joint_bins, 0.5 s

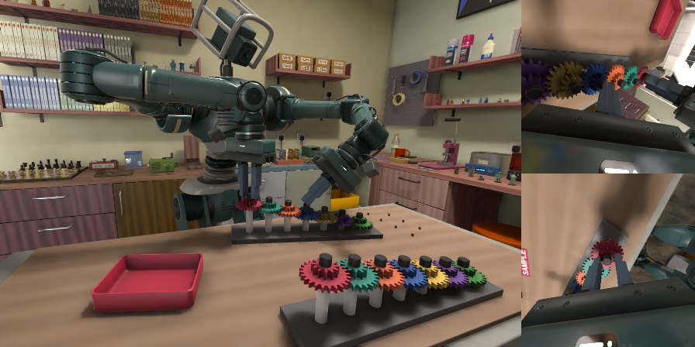R joints 96 45 -97 115 -87 85 -35, 403 -156 118, 0 1 -100, -96 -26 0, 24. L joints 90 18 -104 72 138 -64 6, 473 -36 98, -32 -60 -73, -38 -63 68, 0. Torso joints 429. Base. Camera 864 -470 278, -78 59 -20, 60 80 2

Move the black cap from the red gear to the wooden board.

131 129 130 129 131 131 128 0 128 128 128 128 128 128 128 0 128 128 128 128
